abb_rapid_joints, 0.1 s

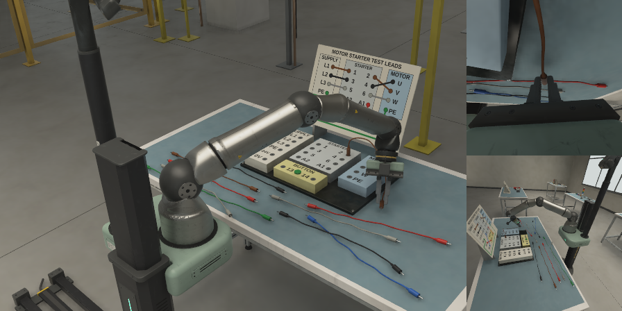R joints 23 66 9 56 -31 83 -35, 583 -284 885, -47 -25 -85, 46 -89 1, 12. Torso joints 565. Base. Camera -710 -1002 1888, 60 63 -49, 70 -71 -7
MoveAbsJ [23.4,66.2,8.6,56.5,-30.6,83.0,-34.7], vmax, fine, tool0;
g_MoveTo 11.8;
Set_torso [565.1];
Set_base [0.0,0.0,0.0];

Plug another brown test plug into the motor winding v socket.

MoveAbsJ [27.1,58.5,11.2,63.7,-26.9,77.3,-34.3], vmax, fine, tool0;
g_MoveTo 0.0;
Set_base [0.0,0.1,0.0];
